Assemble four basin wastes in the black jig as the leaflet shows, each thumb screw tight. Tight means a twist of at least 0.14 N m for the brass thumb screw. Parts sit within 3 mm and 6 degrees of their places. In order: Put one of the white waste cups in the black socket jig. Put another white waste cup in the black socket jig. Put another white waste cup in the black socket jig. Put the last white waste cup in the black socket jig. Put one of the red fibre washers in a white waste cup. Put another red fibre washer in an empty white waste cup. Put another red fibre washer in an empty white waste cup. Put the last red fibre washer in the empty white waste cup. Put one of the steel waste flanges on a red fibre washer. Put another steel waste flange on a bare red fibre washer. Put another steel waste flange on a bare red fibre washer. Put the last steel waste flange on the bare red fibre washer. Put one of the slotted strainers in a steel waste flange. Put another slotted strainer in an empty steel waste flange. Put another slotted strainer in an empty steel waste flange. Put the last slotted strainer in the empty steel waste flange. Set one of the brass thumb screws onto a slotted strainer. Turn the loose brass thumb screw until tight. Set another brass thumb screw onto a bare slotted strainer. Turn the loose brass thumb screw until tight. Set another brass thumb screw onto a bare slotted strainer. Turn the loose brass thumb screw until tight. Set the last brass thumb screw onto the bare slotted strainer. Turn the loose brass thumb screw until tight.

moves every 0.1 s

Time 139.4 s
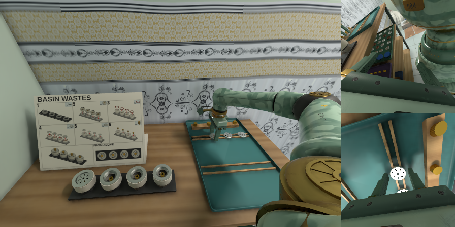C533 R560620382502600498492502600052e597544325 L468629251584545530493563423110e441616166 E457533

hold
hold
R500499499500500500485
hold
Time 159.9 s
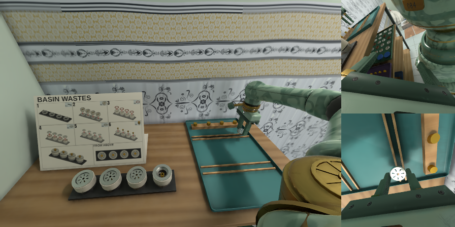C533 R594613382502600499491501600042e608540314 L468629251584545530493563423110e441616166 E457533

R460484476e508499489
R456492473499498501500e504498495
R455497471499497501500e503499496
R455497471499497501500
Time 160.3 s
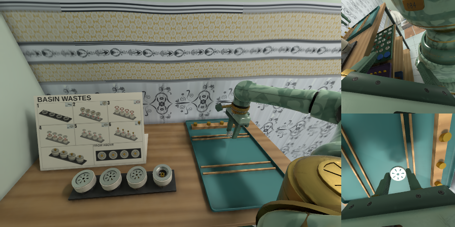C533 R575609371502600499488501599042e611540310 L468629251584545529493563423110e441616166 E457533

R455497470499498500500
R454497471499498500500
R454496471499498501500
R454495471499498501500
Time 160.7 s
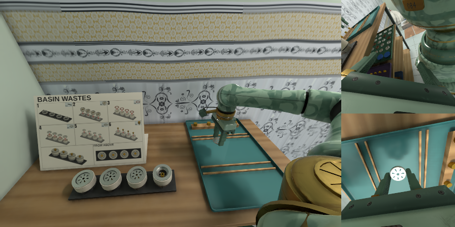C533 R553607358502600500485501599042e609539313 L468629251584545529493563423110e441616166 E457533

R455494471499497500500
R455494471499497500500
R455494472
R455495472499498501500
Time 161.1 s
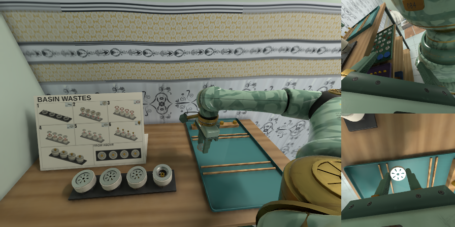C533 R533604346502600500481501598042e602541321 L468629251584545530493563423110e441616166 E457533

R455496471499497501500
R455498471500497500500e466505525
R455499472500498500500
R455499472500498500500
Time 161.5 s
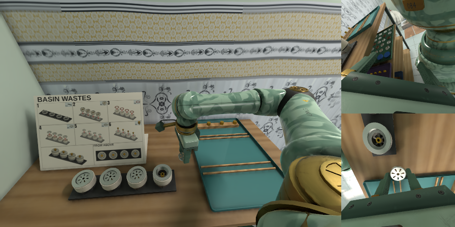C533 R513603334503600500478500598042e587544332 L468629251584545530493563423110e442616166 E457533

R455500472500498501500
R458500473500498501500
R468505479499498501500
R480509487
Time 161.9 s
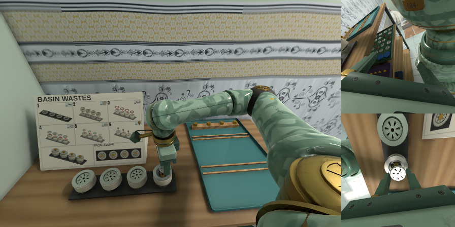C533 R497605325502600501475500597042e568546340 L468629251584545530493563423110e442616166 E457533

R491507494
hold
hold
hold
hold
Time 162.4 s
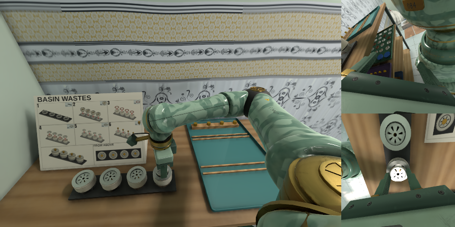C533 R496606324502600500475500597042e565547340 L468629251584545530493563423110e442616166 E457533

R500501500500500499500
R500502500
R500504500
R501505500
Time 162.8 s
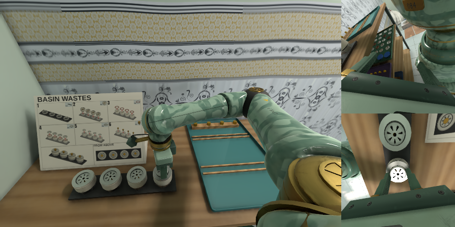C533 R496608324503600500475500597042e565548340 L468629251584545530493563423110e442616166 E457533

R501503500
R500502500
hold
R500500499
hold
